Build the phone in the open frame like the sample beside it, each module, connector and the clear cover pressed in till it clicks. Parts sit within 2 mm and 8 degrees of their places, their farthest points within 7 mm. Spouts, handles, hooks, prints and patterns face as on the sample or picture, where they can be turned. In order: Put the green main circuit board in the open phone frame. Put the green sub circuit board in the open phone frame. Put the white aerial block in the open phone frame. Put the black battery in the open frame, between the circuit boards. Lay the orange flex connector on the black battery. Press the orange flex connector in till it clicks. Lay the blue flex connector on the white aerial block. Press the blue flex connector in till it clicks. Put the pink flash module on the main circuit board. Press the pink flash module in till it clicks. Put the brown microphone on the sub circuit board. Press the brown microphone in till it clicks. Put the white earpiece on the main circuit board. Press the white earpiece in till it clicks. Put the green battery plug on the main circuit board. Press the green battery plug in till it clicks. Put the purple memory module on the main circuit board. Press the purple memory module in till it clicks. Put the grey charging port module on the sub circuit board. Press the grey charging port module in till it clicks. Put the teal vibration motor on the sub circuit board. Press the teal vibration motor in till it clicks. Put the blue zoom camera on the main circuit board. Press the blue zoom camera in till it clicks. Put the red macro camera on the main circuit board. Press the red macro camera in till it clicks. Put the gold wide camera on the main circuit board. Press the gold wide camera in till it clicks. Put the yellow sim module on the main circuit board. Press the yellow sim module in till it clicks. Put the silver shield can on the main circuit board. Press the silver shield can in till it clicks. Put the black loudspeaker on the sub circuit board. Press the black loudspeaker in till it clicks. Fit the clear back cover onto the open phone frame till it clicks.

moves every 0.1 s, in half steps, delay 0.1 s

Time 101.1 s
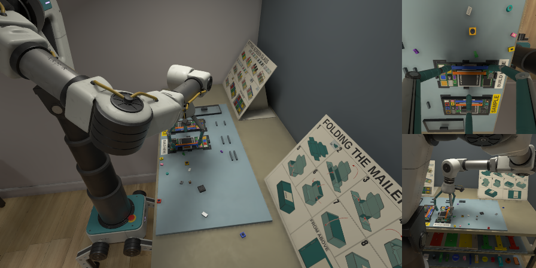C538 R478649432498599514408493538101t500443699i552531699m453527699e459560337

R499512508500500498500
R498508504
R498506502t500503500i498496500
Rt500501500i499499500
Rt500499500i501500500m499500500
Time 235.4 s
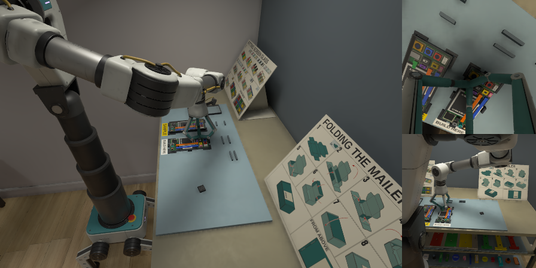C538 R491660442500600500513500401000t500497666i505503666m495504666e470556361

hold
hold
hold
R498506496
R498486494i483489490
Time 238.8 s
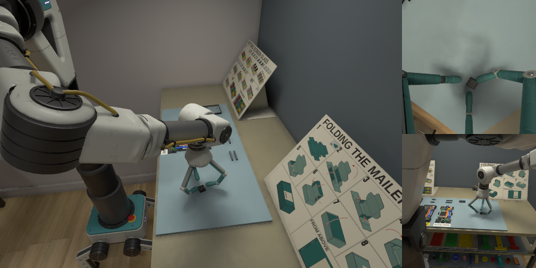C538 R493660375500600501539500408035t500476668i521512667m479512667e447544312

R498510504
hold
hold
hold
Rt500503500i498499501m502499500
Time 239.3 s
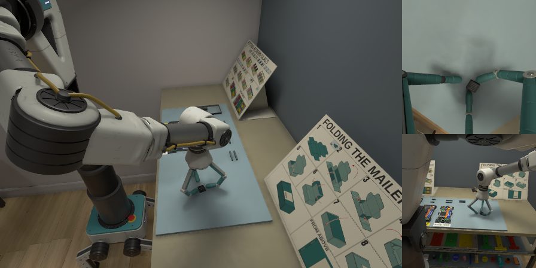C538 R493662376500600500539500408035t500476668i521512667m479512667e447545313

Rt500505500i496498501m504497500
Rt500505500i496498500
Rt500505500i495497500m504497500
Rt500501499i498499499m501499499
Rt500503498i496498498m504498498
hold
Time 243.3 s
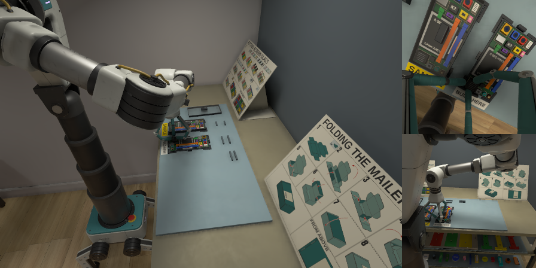C538 R463659440500600500513500401020t500486666i516508667m484507667e467559355

R498506502
Rt500498501i497500499m502501499
Rt500495501i500502500m499502500
Rt500493502i502503501m497503501
Ri503503500m497503500
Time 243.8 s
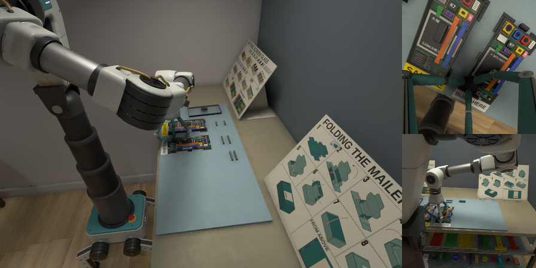C538 R463660440500600500513500401024t500482667i516509667m483509667e466560355

Rm498502501
Rt500499500m499501500
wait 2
R498492502
R498486500t500503500i498499500m502499500
R499484492t500505500i496498500m504498500
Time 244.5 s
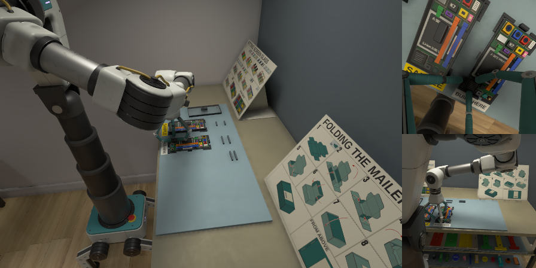C538 R463660440500600500513500401031t500478668i519511667m481511667e466560355

R501488484t500505500
R499494484t500505500i496498500m504498500
R499500490t500505500i496497500m504497500
Rt500505500i496497500m504497500
R498502500t500505500i496497500m504498500
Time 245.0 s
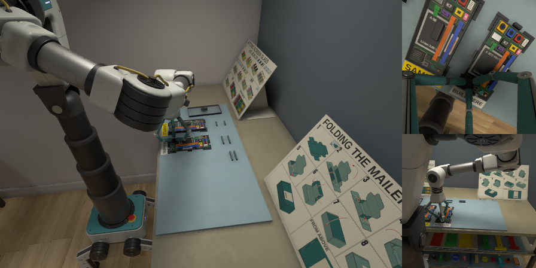C538 R464658437500600501513500401016t500487668i513507667m487507667e466559353

R498504502t500505500i496498500m504498500
R496508502t500505500i496498500m504498500
R496512502t500505500i496498500m504498500
R498514502t500505500i496498500m504498500
R498518500i496498500m504498500
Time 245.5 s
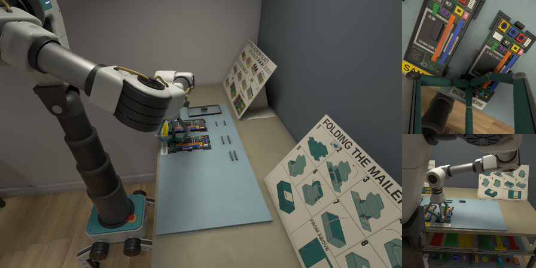C538 R463659438500600501513501401002t500495667i507504667m493504667e466559353

R498522498i496498500m504497500
R500528496498500500500
R500532496t500499501i500499500m500499500
R500532494t500505497i494495496m506495496
Rt500510494i487492492m513492492
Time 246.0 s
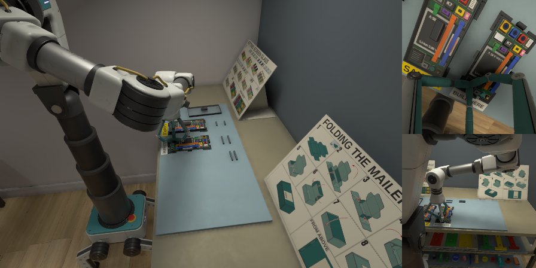C538 R463660438500600501513500401000t500496665i506504666m494504666e466560353

R498528494t500514492i483489489m517489489
R498526496i483490491m517490491
Rt500512494
hold
R498522496t500499505i498499505m501499505
R498504496
R498484496t500500505
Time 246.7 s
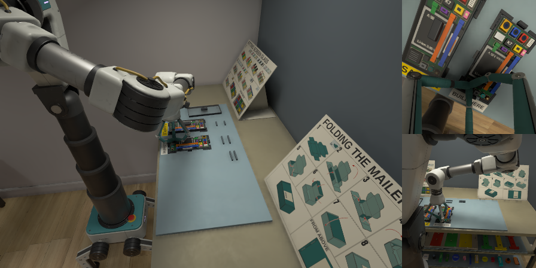C538 R464661438500600500513500401000t500498663i506503663m494504663e466560354

R498464496m502498502
R498448500t500493502i503501501m498501501
R503450514500504500500t500489499i507504499m493504499
R508466529500508500500t500485499i511506499m489506499
R522484557500512500500
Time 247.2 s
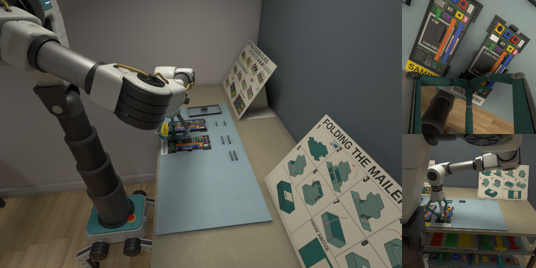C538 R464655437500600500513500401006t500490668i508505668m492505668e467557352

R536494580500518500500
R546496603500524500500m498501500
R553498619500528500500
R558498630500530498500
R560498634500530498500
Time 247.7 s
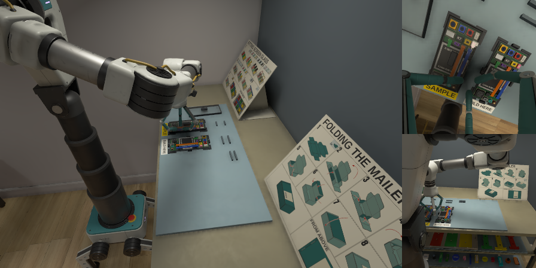C538 R471653452499600500501500400027t500480668i517510668m483510667e469559366

R560498634500530498500
R560498634500530498500
R560498634502530498500
R560498632502530498500
R553498621502528498500
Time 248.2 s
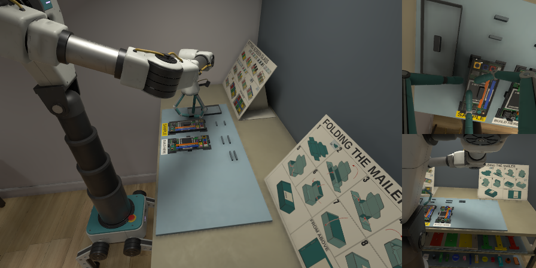C538 R483653478499600499481499402027t500480668i517510668m482510667e469560393

R546500605500524498500
R534508580500520498500
R524514554
R512514531502508498500
hold
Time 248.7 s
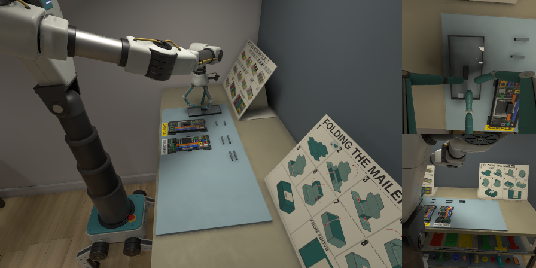C538 R492654497499600499466499406027t500480668i517510668m482510667e463559416

hold
hold
hold
hold
hold
hold
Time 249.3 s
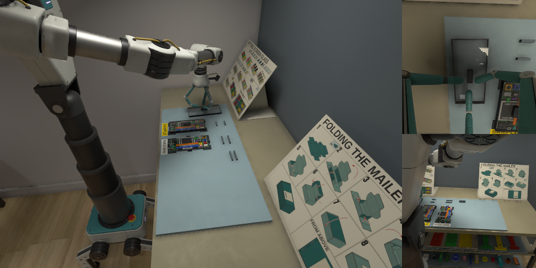C538 R493655499500600500464500407027t500480668i517510668m482510667e462559418

hold
R502512500
R502522498
R502528498
R500522500
hold
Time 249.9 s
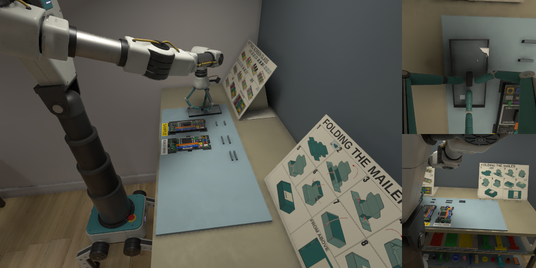C538 R493659498500600500464500407027t500480668i517510668m482510667e461560419

R498506500
hold
hold
Rt500505500i495497499m504498500
R498500500
Ri495497500m504498500
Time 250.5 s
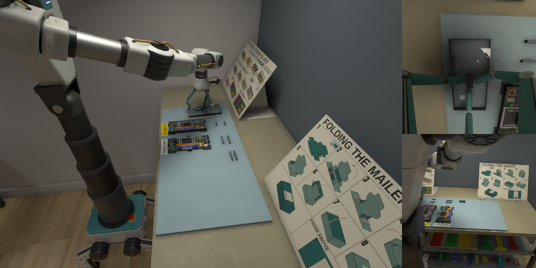C538 R494660498500600500464500407022t500483667i515509668m484509667e460561419

Rt500504500i501500500m504497500
Rt500504501i501500500m504497500
Rt500504501m504497500
Rt500500499i497499499m501499499
Rt500502498i494497497m504498497
Rt500504496i491495495m506496495
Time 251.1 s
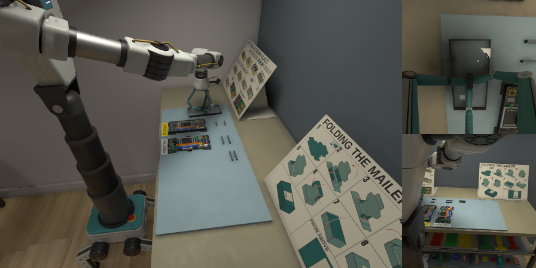C538 R494660499500600500464500407015t500488667i514508668m489507668e460561419

Rt500503498i494496497m505497497
R498496502
R498492500t500503499m505498498
R498484500
R498474500
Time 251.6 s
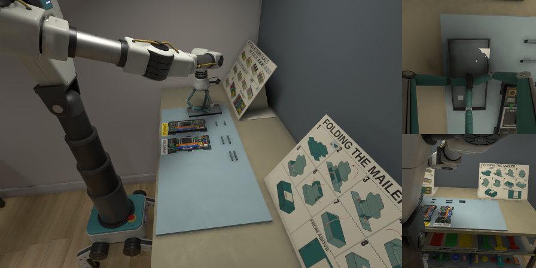C538 R494660498500600500464500407013t500488666i513508667m490506667e460561420

R496460500
R496442500
R496440494
R493454480
R487476457
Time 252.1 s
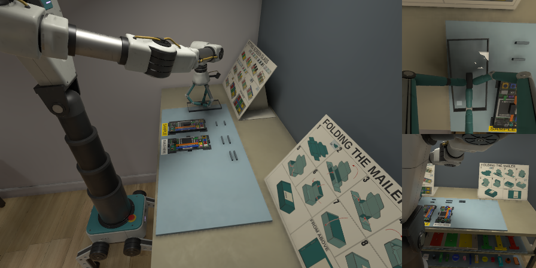C538 R493651498500600500464500407013t500488666i513508667m490506667e463558417

R481490431
R475496406
R470496384500502500500
R465496370
R462498362
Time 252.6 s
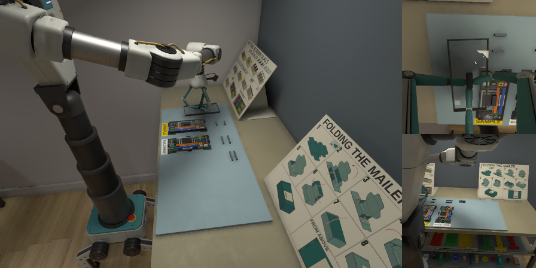C538 R490650483501600500464501407013t500488666i513508667m490506667e468558400

R462498360498502502500i494495496
R462498360t500504498
R462498360498502502500
R462498360
R462502368498502502500
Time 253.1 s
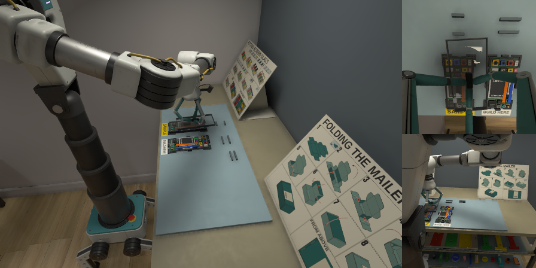C538 R483650456501600500463501407013t500488666i513507667m490506667e471558372

R467506382
R473514406
R479520431498502500500
R485522457
hold
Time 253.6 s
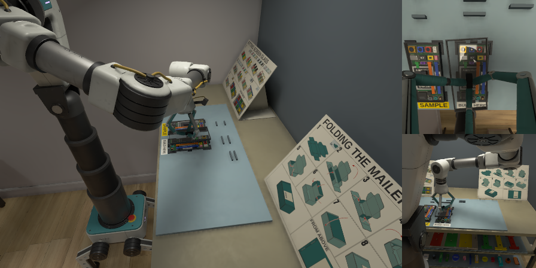C538 R478652435500600500462500408013t500488666i513507667m490506667e467557351

hold
hold
hold
hold
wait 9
R498512502498506496500i493496495
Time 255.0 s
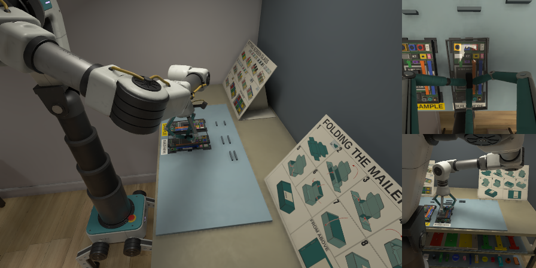C538 R477654433500600500461500408013t500488666i513507667m490506667e466558349

R500524504496512494500
R498528504496512494500
R500522504
R498514504
R498510502
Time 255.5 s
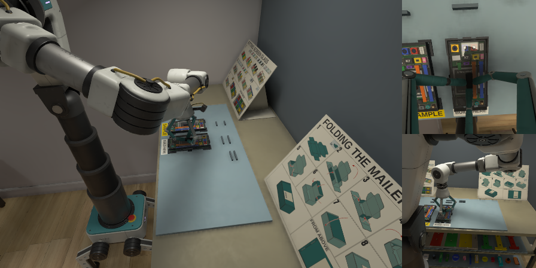C538 R478658433503600497456499410013t500488666i513507667m490506667e465559351

hold
R498504500
hold
R498506502
R500510502
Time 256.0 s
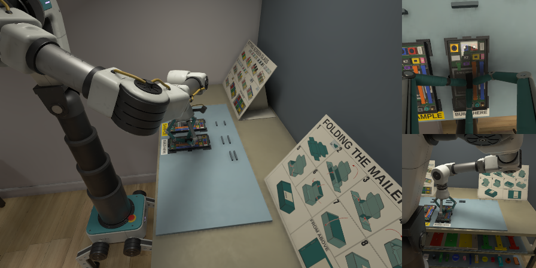C538 R478659433503600498456499410013t500488666i513508667m490506667e465560351

R500514502
R500520502t500503500m503496499
R498524500
R498530500498500500500t500503500i494495498m505496498
R500534500
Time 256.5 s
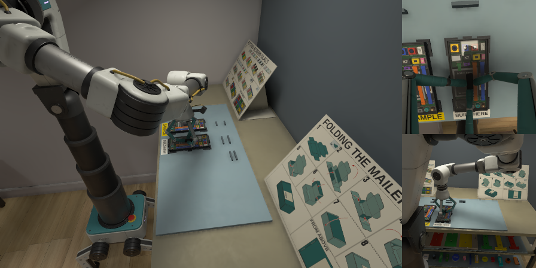C538 R478659434503600498456500410013t500489664i513509666m490507665e465561351

hold
R498530498
hold
hold
R498514498
R498500498t500501501i495496499m504496500
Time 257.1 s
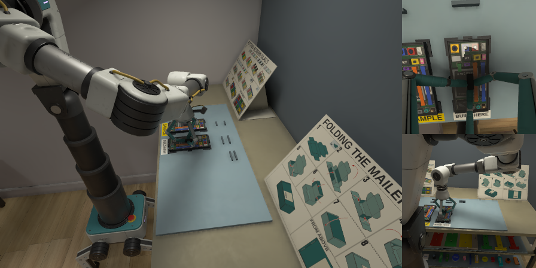C538 R478660434503600498456499410013t500490663i513510665m490508664e465561352

R498498498i498498500m501499500
R498498498t500500499i500501500m500500499
Rt500499499i501501499m499501499
Rt500498499i502501499m498501499
Rt500497500i503502500m498502500
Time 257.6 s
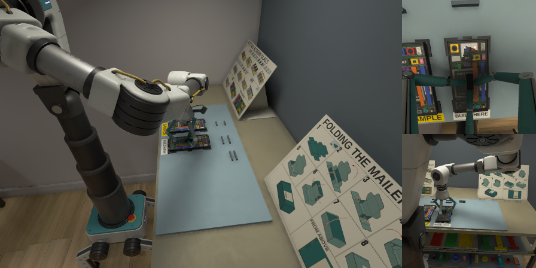C538 R478660434503600497456499410015t500489663i513510665m489508664e465561352

Rt500492501i506503501m495503501
Rt500488503i506502502m493503502
Rt500487504i504501502m493502503
Rt500489505m495501503
R498496504t500491505i501500501m496501503
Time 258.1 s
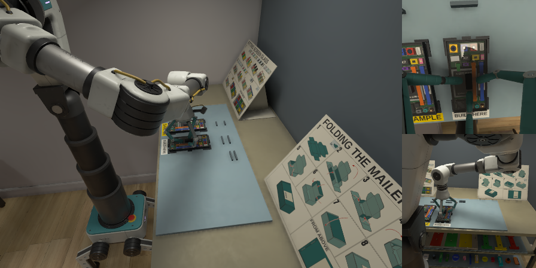C538 R478659433503600497456499410032t500477665i520512667m482511665e465560351

R498484504m496501503
R496470502t500489504i504502501m493503502
R494452498t500484511i508504509m490505509
R487434491t500488523i513507524m488507523
R478410479t500494525i512506527m490506526
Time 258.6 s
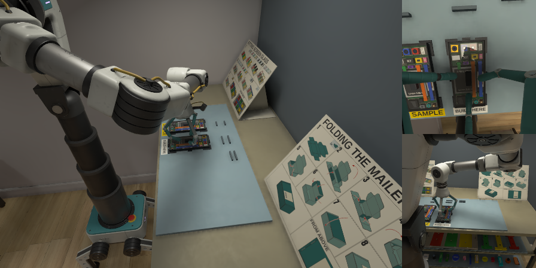C538 R478655433503600497456499410056t500460675i527516673m471516674e466559351

R472388470
R467372464t500502506m500501507
R465370464m501500502e500432448
R470392470
R478420478
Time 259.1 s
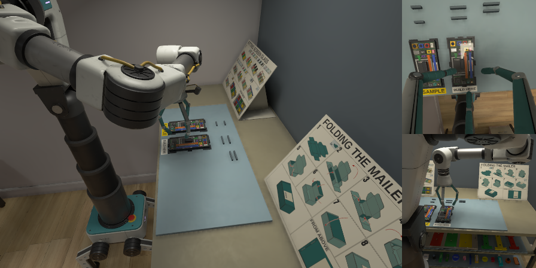C538 R473633427503600497456499410071t500458697i536520697m464521697e466549342

R487452487
R494476494
hold
hold
hold
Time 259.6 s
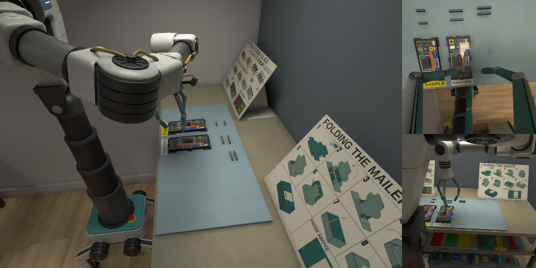C538 R471626425503600497456499410070t500458697i536520697m464521697e466544339

hold
hold
hold
hold
hold
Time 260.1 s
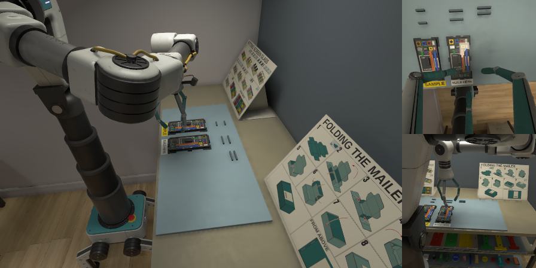C538 R471626425503600497456499410070t500458697i536520697m464521697e466544339

hold
hold
hold
hold
hold
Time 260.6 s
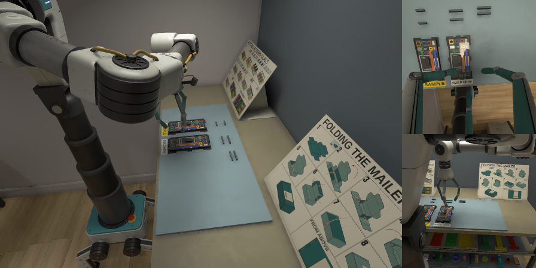C538 R471626425503600497456499410070t500458697i536520697m464521697e466544339

done
